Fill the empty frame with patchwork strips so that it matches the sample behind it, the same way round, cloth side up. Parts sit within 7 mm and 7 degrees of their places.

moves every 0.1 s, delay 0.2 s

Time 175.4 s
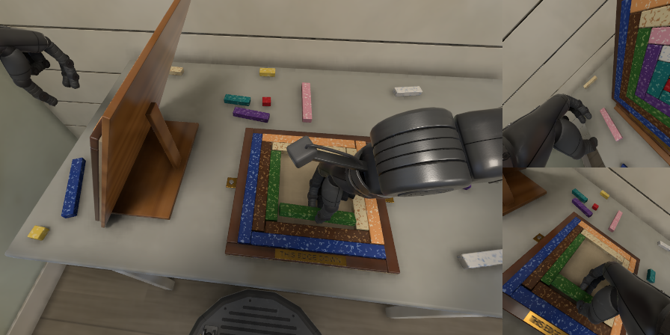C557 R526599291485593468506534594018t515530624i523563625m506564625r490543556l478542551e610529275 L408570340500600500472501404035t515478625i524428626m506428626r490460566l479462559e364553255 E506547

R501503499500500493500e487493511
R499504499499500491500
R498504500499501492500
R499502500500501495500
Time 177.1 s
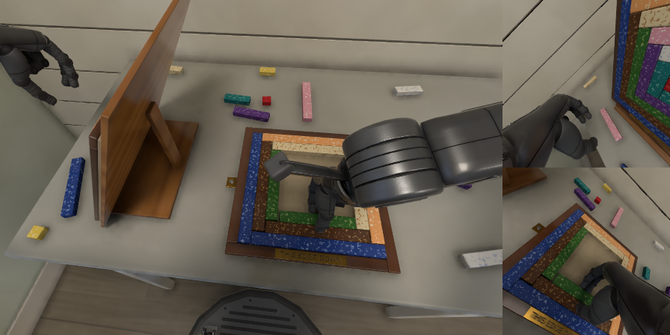C557 R526601288496594467510534594030t515525624i524570625m506570625r490542557l478541551e603526281 L408570340500600500472501404035t515478625i524428626m506428626r490460566l479462559e364553255 E506547

R501499500t500499500m501501500l501498504
R501497501r500498503l500500504
R501489501r500498503l500500504
R501481503500499500500r500499503e503487494
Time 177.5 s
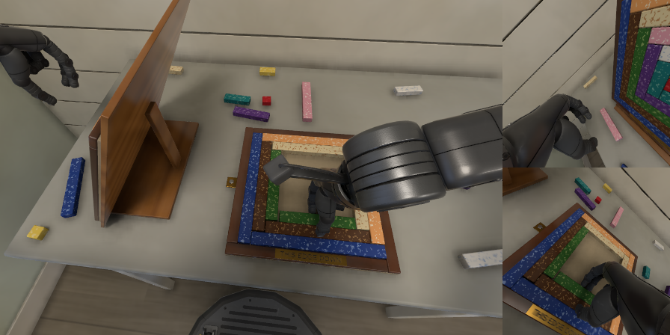C557 R526600288496594466510534594034t515523624i524572625m507572625r490541561l479539556e602526281 L408570340500600500472501404035t515478625i524428626m506428626r490460566l479462559e364553255 E506547

R501475512501493500500m500499500r500500502e506484490
R502474523503487500500
R503482537505479500500r500501501
R503492547506473501500r500501501
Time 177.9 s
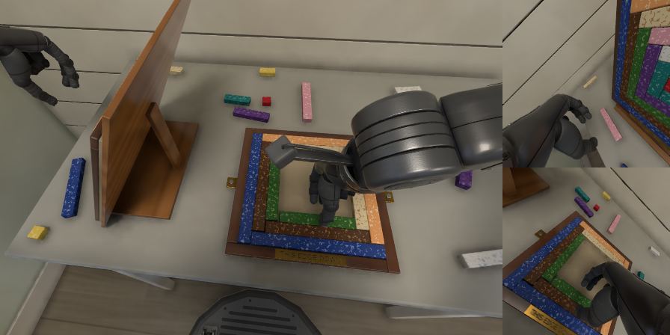C557 R526592293499595468501532595034t515523624i524572625m507571625r490539565l478539559e604521278 L408570340500600501472501404035t515478625i524428626m506428626r490460566l479462559e364553255 E506547

R503497553507470502500
R504498553507469502500
R504498552507470503500e503513502
R504498552506470504500
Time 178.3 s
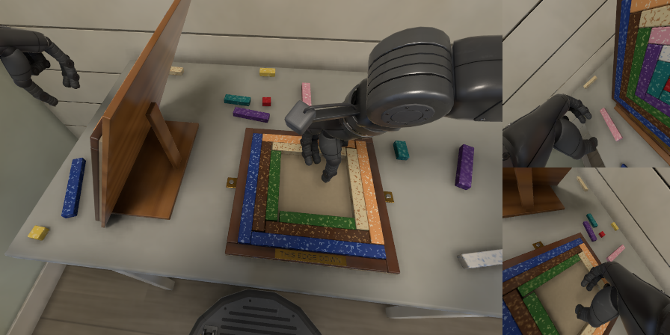C557 R528590314509597477463524590034t515523624i524572625m507571625r490540566l478539559e607527277 L408570340500600500472500404035t515478625i524428626m506428626r490460566l479462559e364553255 E506547

R505498553506470505500
R505499553506469505500
R505499552506470505500
R505498552505469506500
